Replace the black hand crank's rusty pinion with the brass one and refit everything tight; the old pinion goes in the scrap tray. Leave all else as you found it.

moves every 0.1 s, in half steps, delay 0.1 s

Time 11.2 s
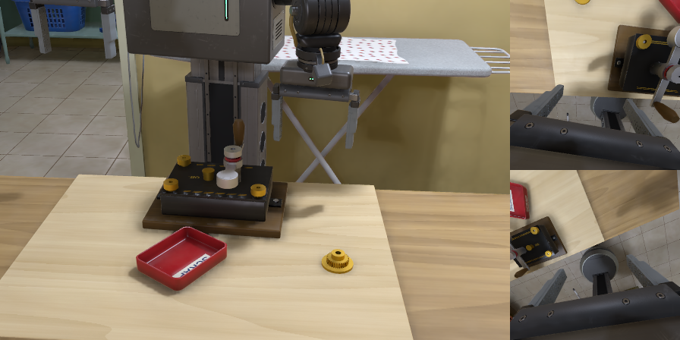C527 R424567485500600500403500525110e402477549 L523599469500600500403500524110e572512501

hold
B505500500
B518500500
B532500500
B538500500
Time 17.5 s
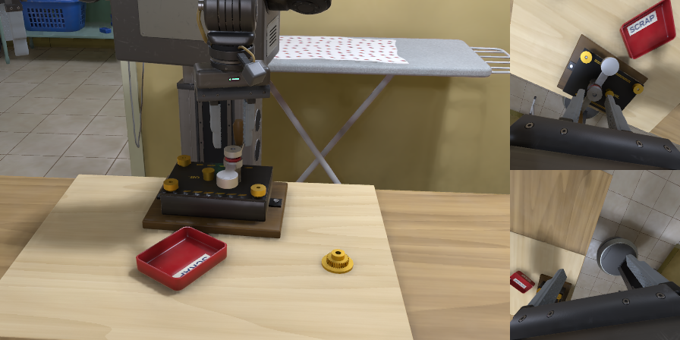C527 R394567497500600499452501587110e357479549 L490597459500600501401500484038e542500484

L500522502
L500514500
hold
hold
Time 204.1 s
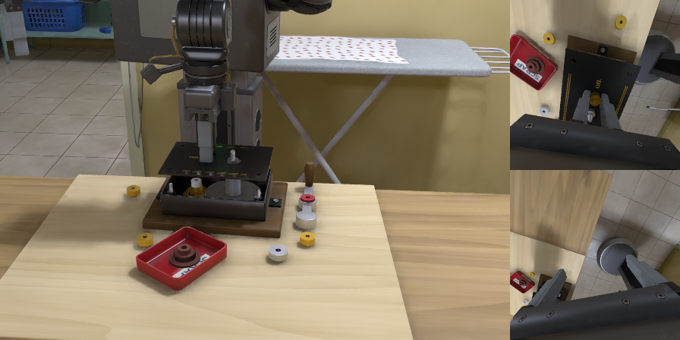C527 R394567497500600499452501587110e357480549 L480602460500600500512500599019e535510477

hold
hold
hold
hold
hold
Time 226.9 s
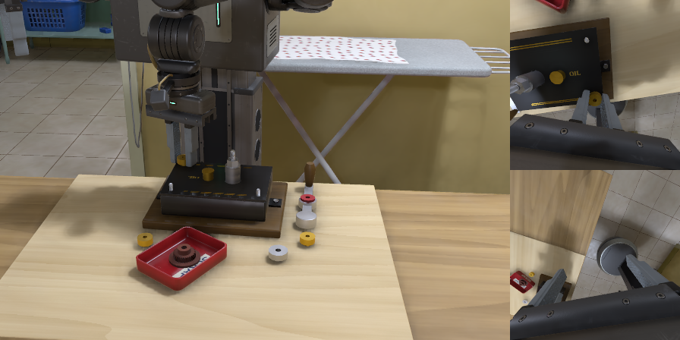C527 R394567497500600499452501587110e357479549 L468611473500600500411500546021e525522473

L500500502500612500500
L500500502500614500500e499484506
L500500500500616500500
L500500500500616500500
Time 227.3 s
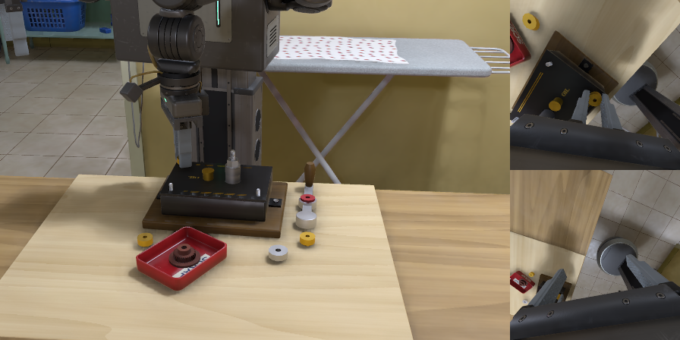C527 R394567497500600499452501587110e357479549 L468611473500600500477500597021e525519474

L500500500500614500500e497482505
L500500500500612500500
L500500500500614500500
L500500500500614500500e496484507
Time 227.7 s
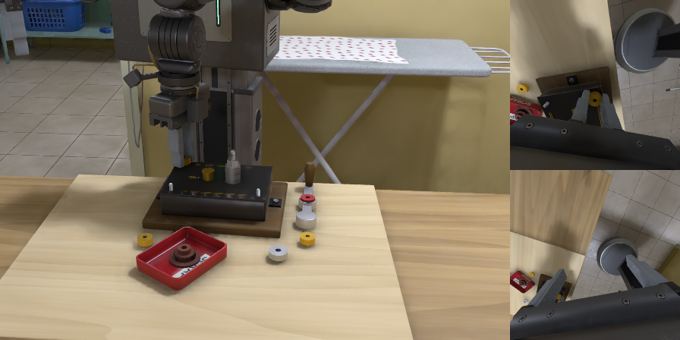C527 R394567497500600499451501587110e357479548 L468611473500600500558500581021e524515475

L500500500500614500500
L500500500500614500500
L500500500500612500500e492482508
L500500500500614500500
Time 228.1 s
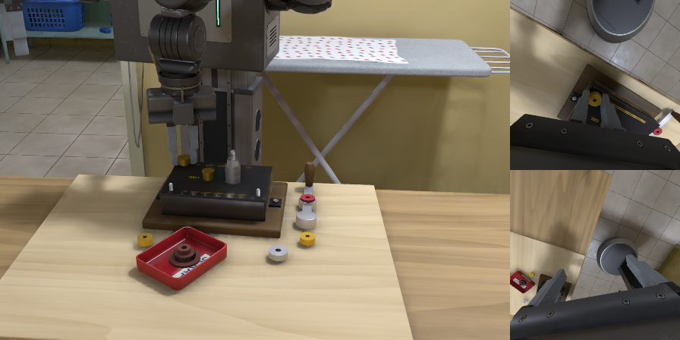C527 R394567497500600499452501587110e357480549 L468611473500600500599500510021e523513476

L500500500500614500500
L498500500500614500500e490484508
L498500500500614500500
L498500500500614500500
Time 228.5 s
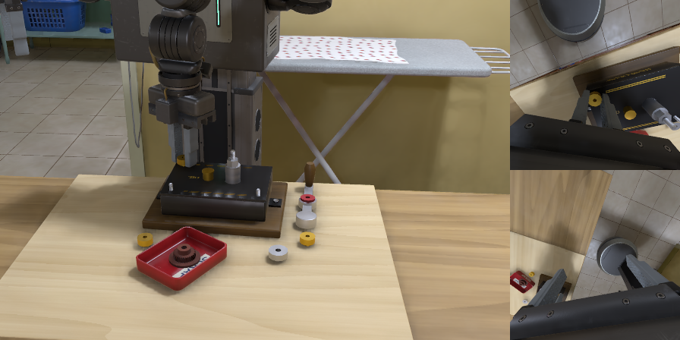C527 R394567497500600499452501587110e357479549 L468611473500600500580500440021e521509478

L498500500500614500500e488482509
L498500500500614500500
L498500500500616500500e500500500
L498500500500614500500
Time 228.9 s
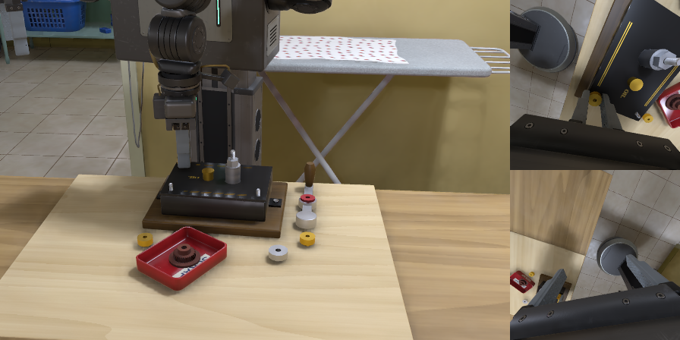C527 R394567497500600499451501587110e357479548 L468611473500600500498500400021e519505480

L498500501500614500500
L498500501500614500500e500504498
L498500501500614500500
L498500501500614500500
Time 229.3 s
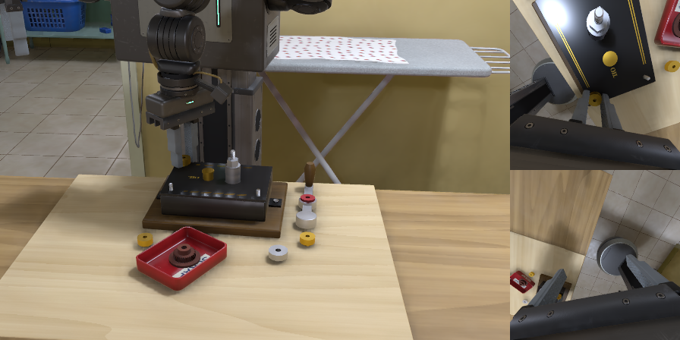C527 R394567497500600499452501587110e357480549 L468611473501600500424501435021e519506480

L498500501500614500500
L500500502500606500510
L500500502502568500509
hold
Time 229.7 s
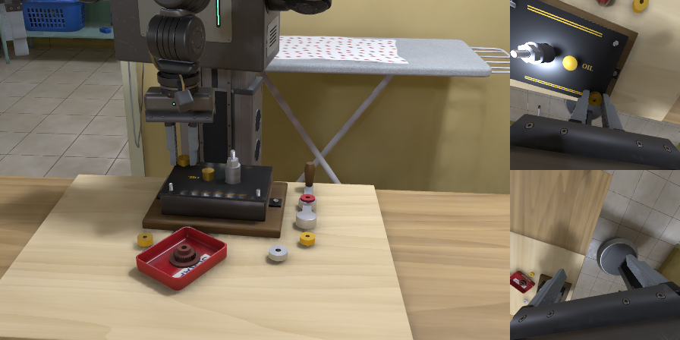C527 R394567497500600499452501587110e357480549 L468611473501600500400501509030e517504481

hold
L500498500500492502500
L500498500498454500500
L500500500500410500500e503508495
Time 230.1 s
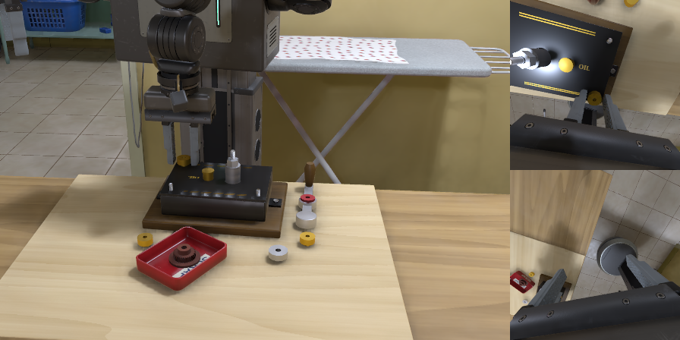C527 R394567497500600499452501587110e357480549 L468611473500600500400500507030e518504481

L500500500500390500500
L500500500500388500500
L502502500500388500500
L502500500500388500500
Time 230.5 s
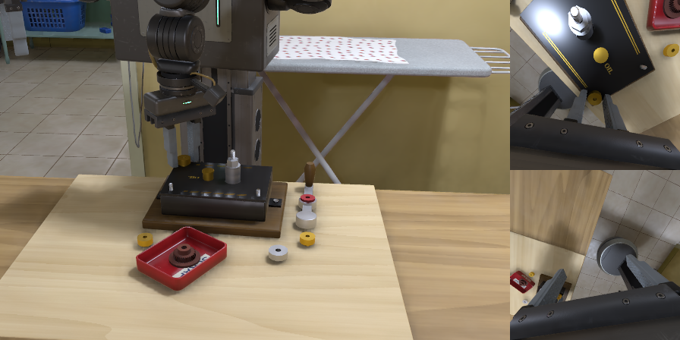C527 R394567497500600499452501587110e357479549 L468611473500600500425500434030e519507479

L500500500500386500500e508514494
L498500500500388500500
L500500500500388500500
L500500500500388500500
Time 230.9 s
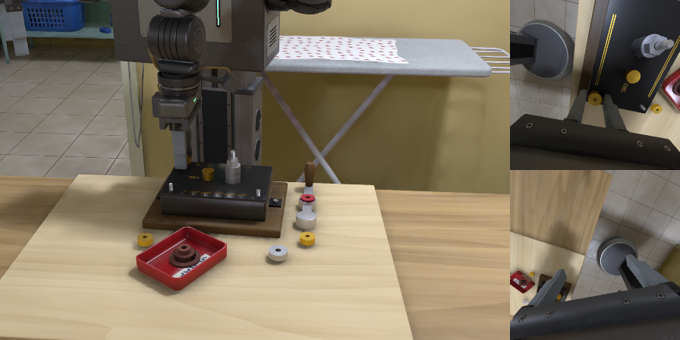C527 R394567497500600499452501587110e357480549 L468611473500600500499500400030e521510477

L502500500500386500500e503512495
L500500500500388500500
L500500502500388500500
L500500502500388498500
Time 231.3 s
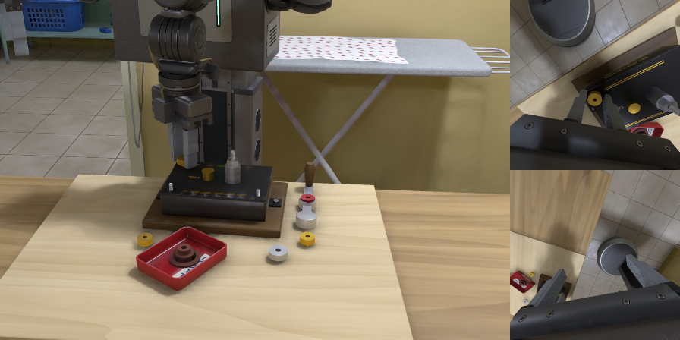C527 R394567497500600499451501587110e357479549 L468611473499600500574501433030e523513476

L500500500500386498500
L500500500500386500500e503510497
L500498500500388500500
L500500500500388500500
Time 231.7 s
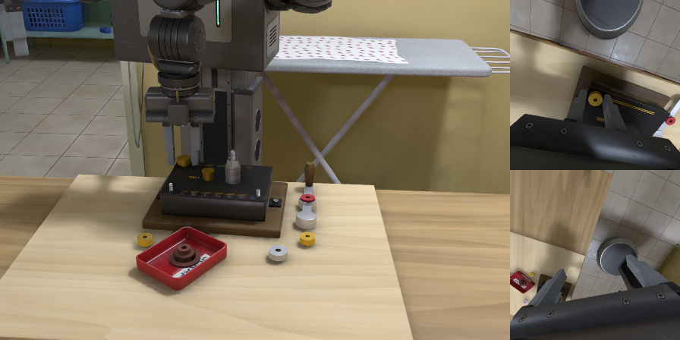C527 R394567497500600499452501587110e357479549 L468611473500600500599500511030e524517474

L500500500500388500500
L500500500500386500500e503512497
L500500500500388500500e498504500
L500500502500388500500e495490503
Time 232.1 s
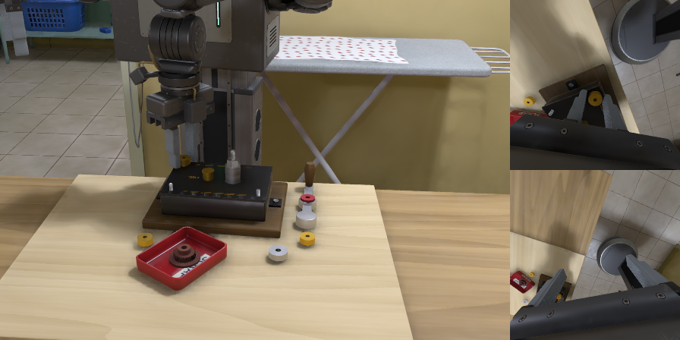C527 R394567497500600499452501587110e357480549 L468611473499600500559500581030e525520473

L500500502500386500500
L500500500500394500470
L500500498500434500500
hold
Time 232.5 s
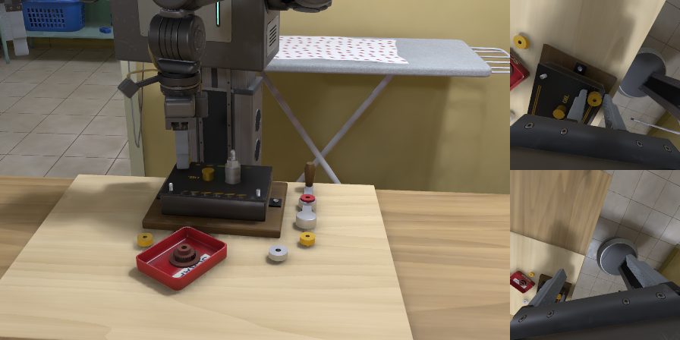C527 R394567497500600499452501587110e357479548 L468611473500600499491501600030e525520473

hold
hold
hold
L502500500500546500500e497486505
L502500500500592500500
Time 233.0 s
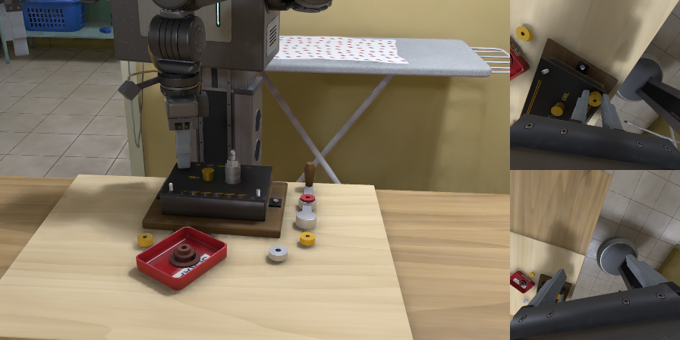C527 R394567497500600499452501587110e357479549 L468611473500600499481500598022e525521473

L502500500500612500500
L500500500500614500500
L500500500500614500500e494480507
L500500500500612500500
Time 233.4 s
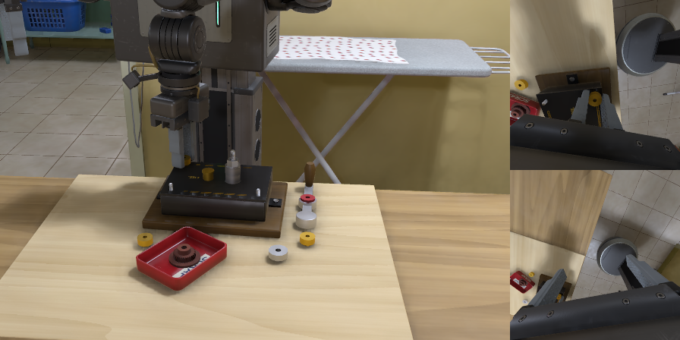C527 R394567497500600499452501587110e357480549 L468611473499600500553501585022e525518474

L500500500500614500500
L500500498500612500500
L500500498500612500500e489478510
L500500498500614500500
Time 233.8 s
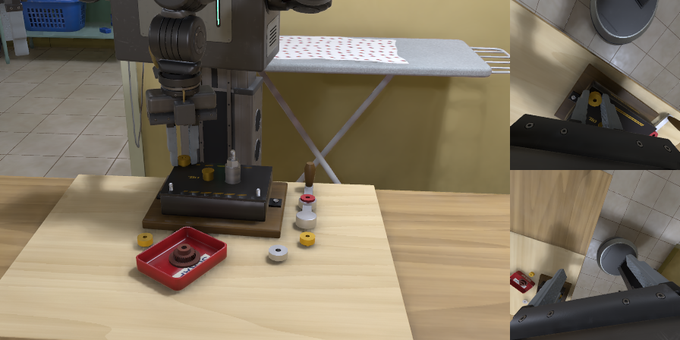C527 R394567497500600499451501587110e357479549 L468611473499600500598500517022e524515475

L500500498498614500500
L498500500498614500500
L498500500500612500500
L500500500500462500500e505504497
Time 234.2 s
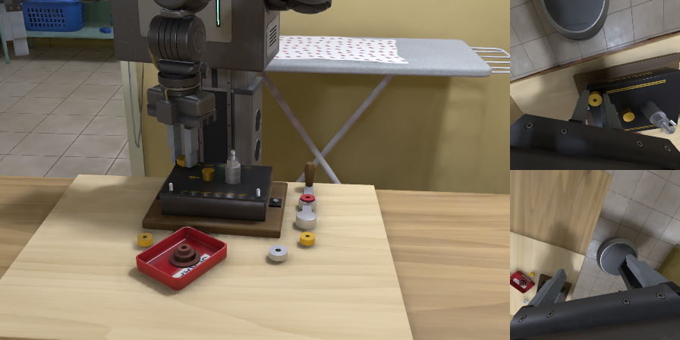C527 R394567497500600499452501587110e357480549 L468611473500600500585500447022e522511477

hold
hold
hold
hold
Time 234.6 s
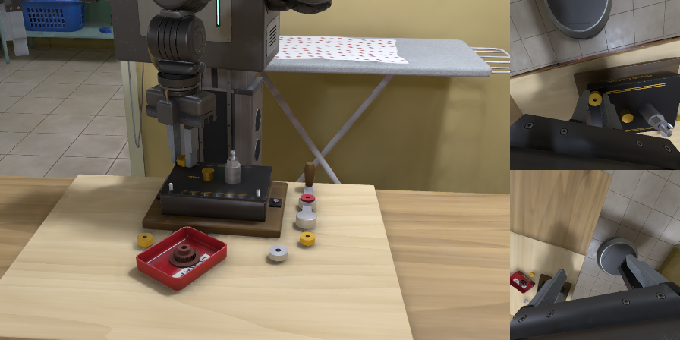C527 R394567497500600499452501587110e357479549 L468611473500600500588500452021e522512477

L500500500500520500500
L500500500500540500500
L500500500500548500500
L500500500500546500500
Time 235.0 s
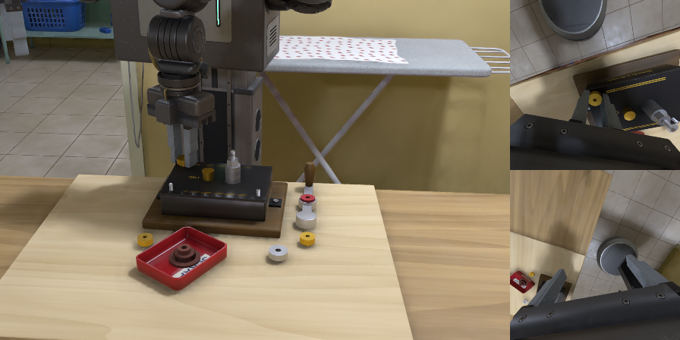C527 R394567497500600499452501587110e357479549 L468611473500600500580500440021e522511477

L500500500500530500500
hold
hold
L502500500500502500512
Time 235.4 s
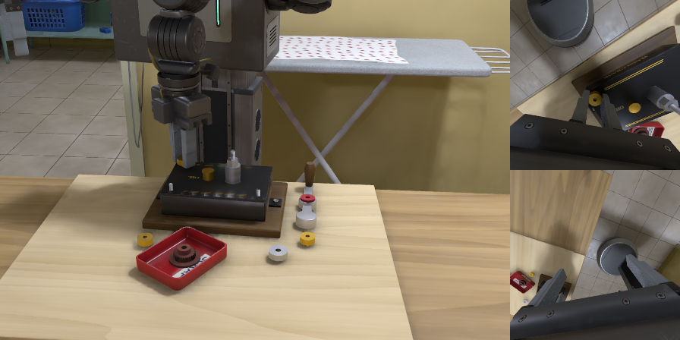C527 R394567497500600499452501587110e357479549 L468611473500600500566500425021e521511477

hold
hold
hold
L500498500
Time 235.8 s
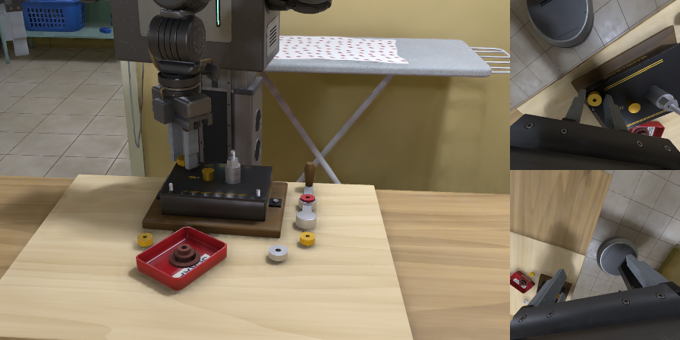C527 R394567497500600499452501587110e357479549 L468611473500600500565500424033e521511477

L500488500
L500474500
L500452500e508464518
L499440498e509456523
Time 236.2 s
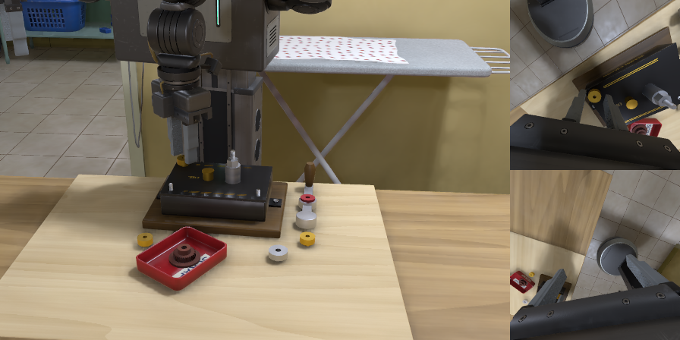C527 R394567497500600499452501587110e357479549 L468608473500600500565500424033e522509478

L494448482500494500500e504468517
L490466465500484500500
L486486445500458500500
L482498434500430500500
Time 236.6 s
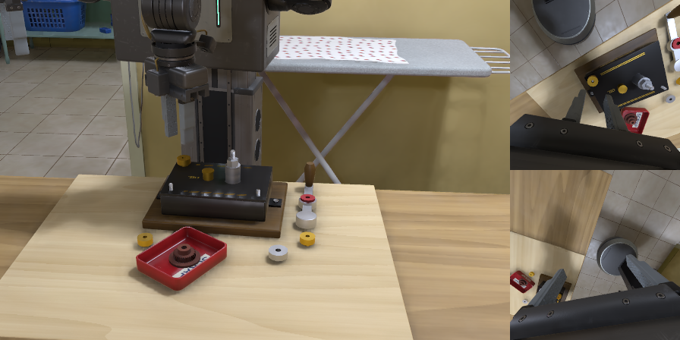C527 R394567497500600499452501587110e357480549 L467598468500600500572500430033e523502481

L481506432500410500500
L481510432500398500500
L483516432500392500500
L482520434498390500500e464542486
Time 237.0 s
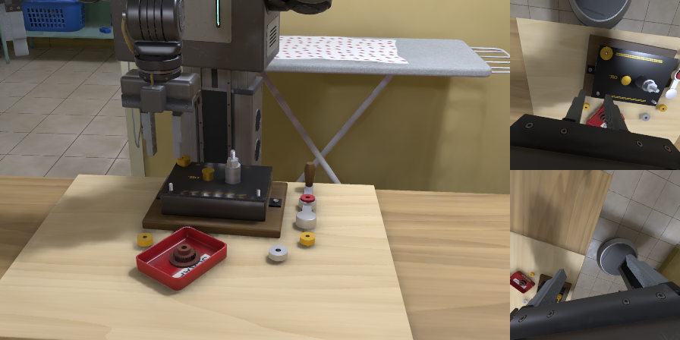C527 R394567497500600499452501587110e357480549 L463599453500600501600500492033e518509478

L482524434498392500500e460542489
L482528436498394500500
L485536441498402500500
L487544450498418500500
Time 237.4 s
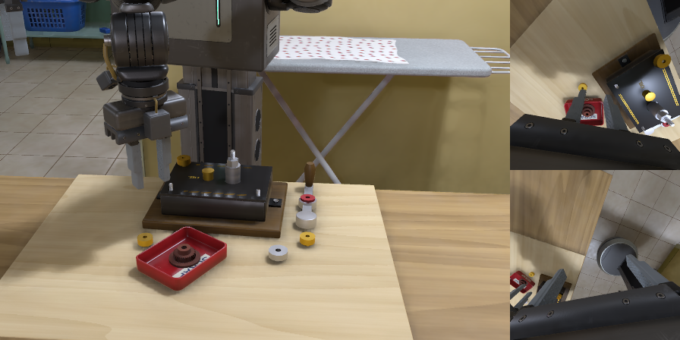C527 R394567497500600499452501587110e357479549 L459605439500600500575500566033e509519475

L490556463500442500500
L493560476500470500500
L496550489498488500500
L499534498
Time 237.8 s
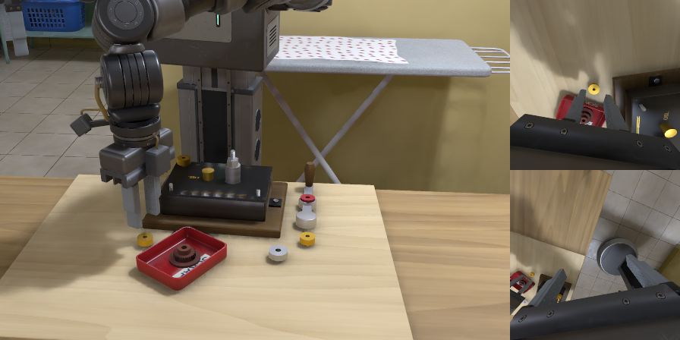C527 R394567497500600499452501587110e357479549 L457617432500600500546500589033e501531474

L502516500
hold
hold
hold
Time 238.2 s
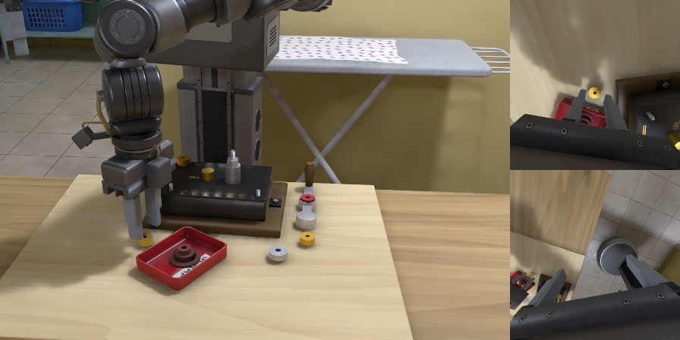C527 R394567497500600499452501587110e357479549 L458620432500600500546500589033e501535474

L498510501
L498522501
L498528501
L500524500
L500514500
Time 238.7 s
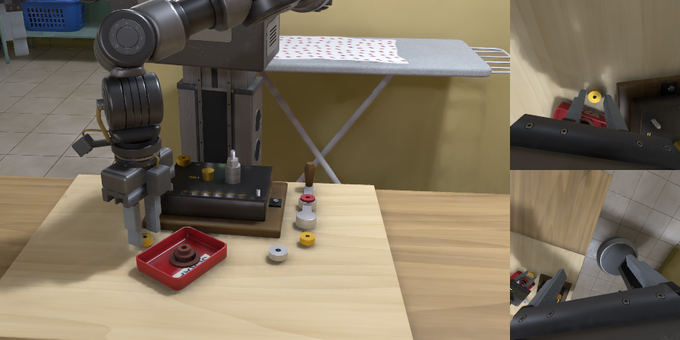C527 R394567497500600499452501587110e357479549 L457623432500600500546500589033e500537473

hold
hold
L500500502500500500467
hold
hold
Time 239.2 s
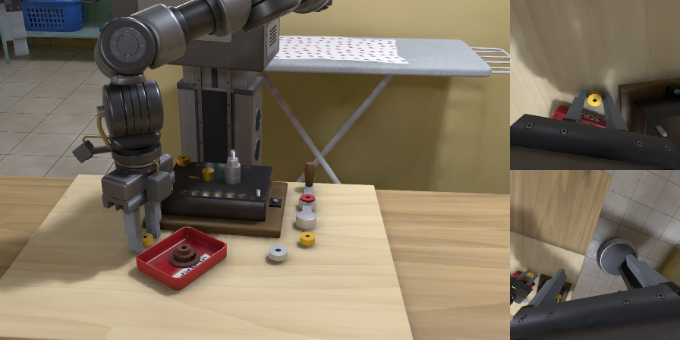C527 R394567497500600499452501587110e357479549 L457625432500600500546500589033e500538473

hold
hold
hold
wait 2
L500486500
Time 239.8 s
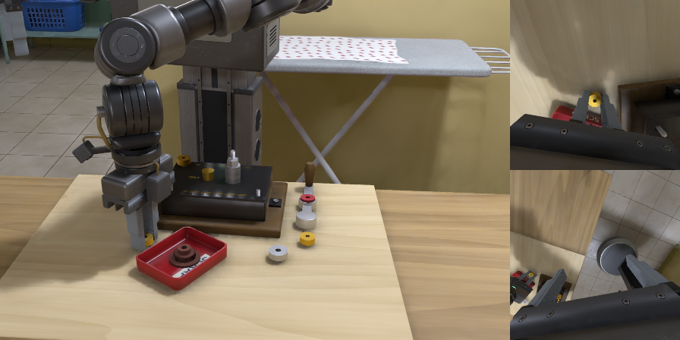C527 R394567497500600499452501587110e357479549 L457625432500600500546500589021e500538473

L500470500
L502450500
L502434500
L503436507500494500500e508450508
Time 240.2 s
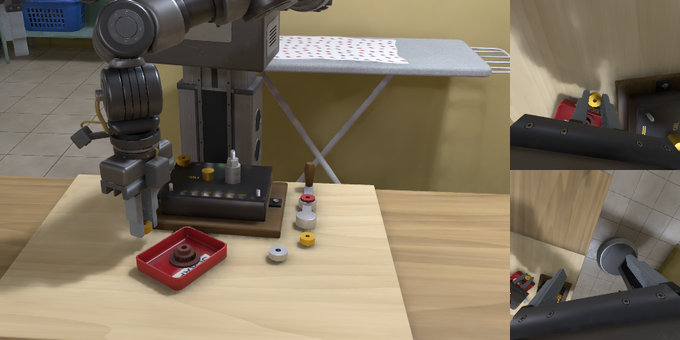C527 R394567497500600499452501587110e357479549 L457618432500600499546501589021e500535474

L505452514500482500500e515452508
L510466521500454500500e524460504
L512470527500428500500e533466501
L515476532502408500500e535472500
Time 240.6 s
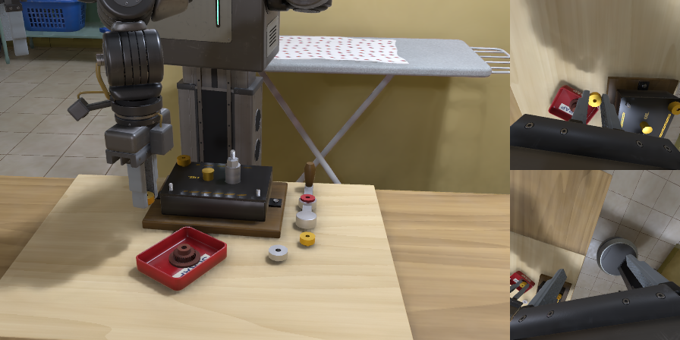C527 R394567497500600499452501587110e357480549 L458608435500600499523501597021e504525475

L517484535502394500500e535476500
L516488537500390500500e535478500
L516492539500390500500e535482500
L518500539502394500500e533492498
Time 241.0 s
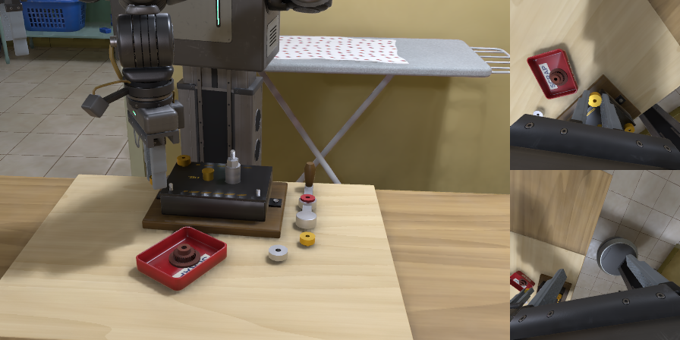C527 R394567497500600499452501587110e357479549 L462605443500600499449501586021e512519475

L518506537502402500500e532506493
L512514527500426500500e525516491
L507518516500454500500e514518493
L504512507502478500500e505512495
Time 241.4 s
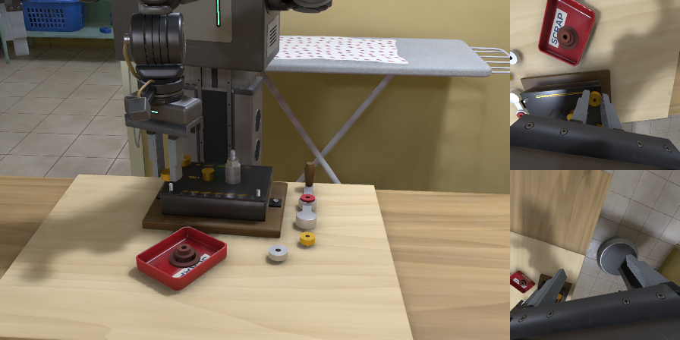C527 R394567497500600499452501587110e357479549 L465606450500600499408500540021e518520474

L501504502
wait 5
L500500500
L500502500
L500506500
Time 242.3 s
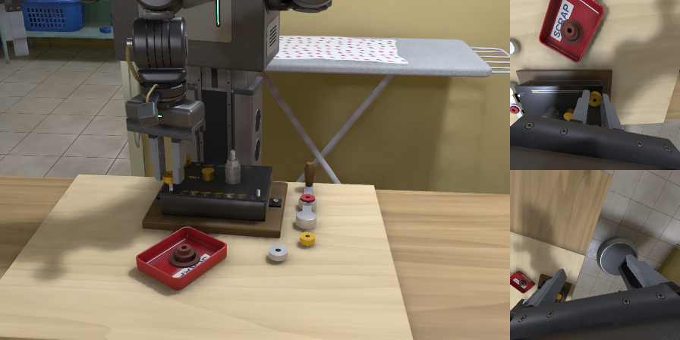C527 R394567497500600499452501587110e357479549 L465608450500600500406500534021e519521473

L500508500
L500508500
L500506500
L500506502
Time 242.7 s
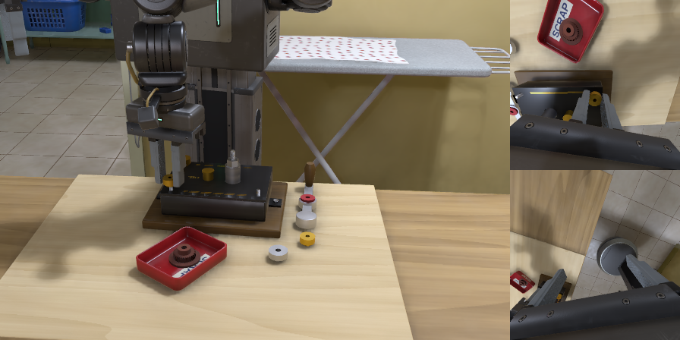C527 R394567497500600499452501587110e357479549 L465609450500600500406500534021e519522473

L500508502
L500508500
L500500500
hold
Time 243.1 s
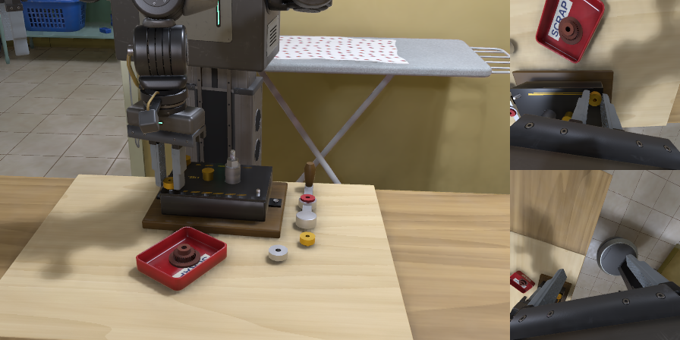C527 R394567497500600499452501587110e357479549 L465610450500600500406500534021e519523473

hold
hold
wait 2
L498500500500548500500
L498502501500596500500
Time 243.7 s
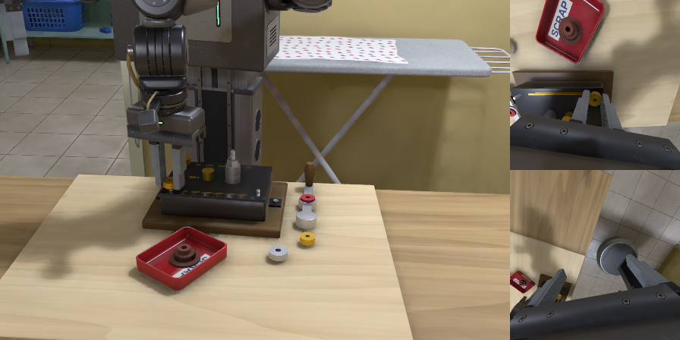C527 R394567497500600499452501587110e357479549 L465610450500600500406500534021e519523473

L498502501500616500500e490478508
L498502501500618500500
L498502501500618500500e491474510
L498502501500618500500
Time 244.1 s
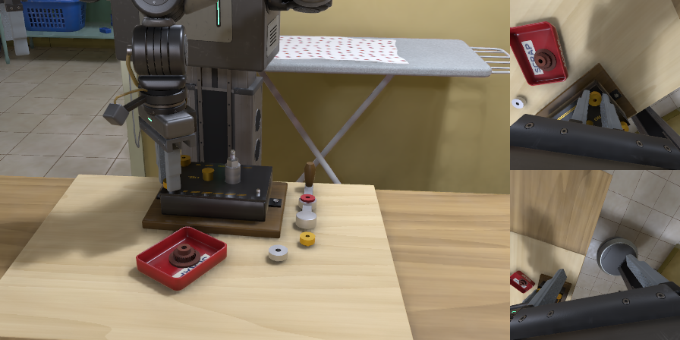C527 R394567497500600499452501587110e357479548 L465610450500600500458500591021e518519474

L500502502500618500500
L500502502500618500500e493476511
L500502502500618500500e496484507
L500502502500618500500e500496502
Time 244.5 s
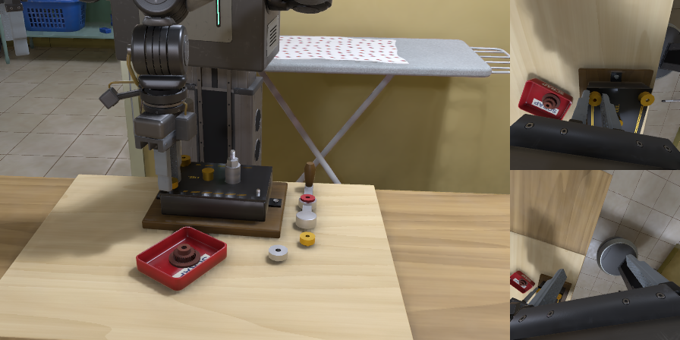C527 R394567497500600499452501587110e357479548 L465610451500600500532500595021e516514476

L500502502500618500500e500500500
L500502500500618502500e504502499
L500502500501618502500e502498500
L500502500500618500500e502504499
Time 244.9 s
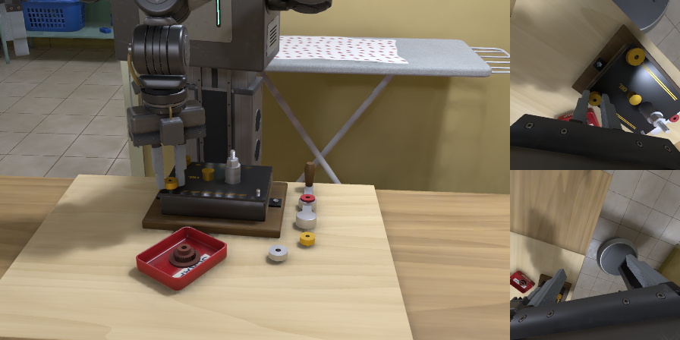C527 R394567497500600499452501587110e357480549 L465610451500600500597500525021e516513477

L500502500500616500500
L500502500502618500500e502504499
L500502500500618500500e503506497
L500502500502618500500e502502499
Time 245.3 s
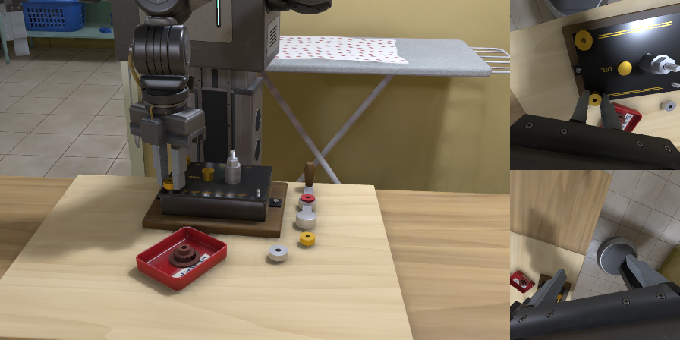C527 R394567497500600499452501587110e357480549 L465610451500600500581500442021e516513477

L500502500502618500500e501506496
L498500500500616500500e500504498
L498500500502618500500e498502500
L498502500502618500500e498502500
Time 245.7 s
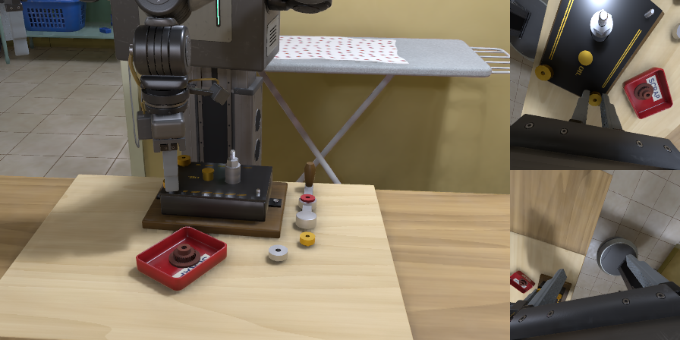C527 R394567497500600499452501587110e357479548 L466610451500600500507500400021e516513476

L498500500500616500500e496500501
L498500500500618500500
L498502500502618500500
L498502500500610500510
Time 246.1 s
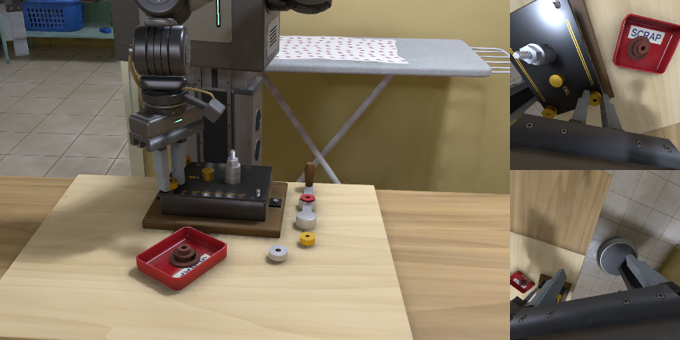C527 R394567497500600499452501587110e357480549 L465610450500600500428500431021e515512477

L498502500500570500509
hold
hold
L502498500500492500500
